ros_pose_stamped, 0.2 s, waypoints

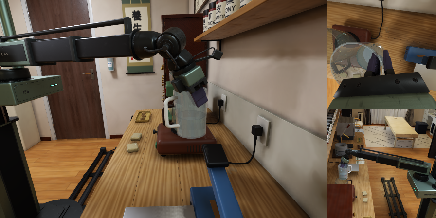R 852 -295 257, 45 15 -88, 31 -95 0, 13. Camera 748 -807 379, -1 96 -28, 100 0 -3
pose: {position: {x: 0.8517, y: -0.2946, z: 0.2573}, orientation: {x: -0.958, y: -0.154, z: -0.240, w: 0.039}}
gripper: {position: 0.0128}

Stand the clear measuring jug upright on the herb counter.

pose: {position: {x: 0.8100, y: -0.3112, z: 0.2564}, orientation: {x: -0.962, y: -0.138, z: -0.232, w: 0.049}}
gripper: {position: 0.0002}
